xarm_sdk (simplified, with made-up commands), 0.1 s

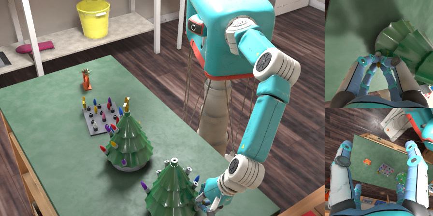R 340 -120 489, 0 0 -100, 1 100 0, 126, tips 0 -73 123, 72 0 123, 0 72 123, -72 0 123. L 283 721 86, 35 -31 -88, 93 19 31, 6, tips 0 8 123, 9 0 123, 0 -11 123, -11 0 123. Base. Camera 534 1375 970, -15 -77 -62, -98 18 1
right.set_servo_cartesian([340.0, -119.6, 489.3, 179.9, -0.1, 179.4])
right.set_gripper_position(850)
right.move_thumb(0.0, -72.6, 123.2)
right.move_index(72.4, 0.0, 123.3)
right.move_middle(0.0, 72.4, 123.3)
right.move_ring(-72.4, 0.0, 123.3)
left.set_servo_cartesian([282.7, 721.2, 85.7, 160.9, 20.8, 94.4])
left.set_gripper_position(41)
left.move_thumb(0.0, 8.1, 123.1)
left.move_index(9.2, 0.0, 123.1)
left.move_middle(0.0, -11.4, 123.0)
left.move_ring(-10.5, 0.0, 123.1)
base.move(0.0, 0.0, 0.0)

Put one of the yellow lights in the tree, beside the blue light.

right.set_servo_cartesian([339.9, -119.7, 489.3, 179.9, -0.2, 179.4])
left.set_servo_cartesian([285.0, 719.5, 80.4, 160.9, 20.8, 94.4])
left.set_gripper_position(0)
left.move_thumb(0.0, -4.5, 115.3)
left.move_index(-5.8, -2.0, 114.1)
left.move_middle(-1.0, 7.6, 111.0)
left.move_ring(2.4, -2.0, 116.6)
